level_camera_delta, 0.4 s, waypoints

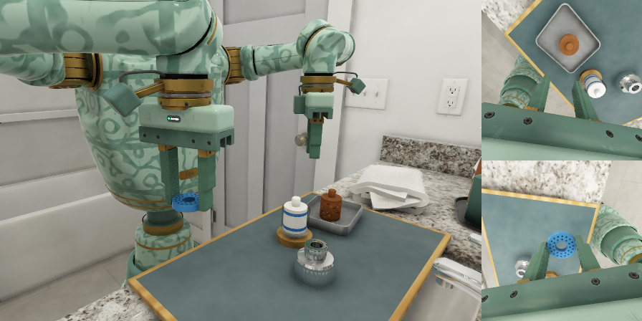R -67 158 369, 0 100 0, -91 -1 41, 41. L 154 156 619, 0 100 -1, -8 -1 -100, 36. Base. Camera 323, 0 28 96, 100 -1 0

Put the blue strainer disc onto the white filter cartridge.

R573513564500500499490 L542482587501500500500 B500500500
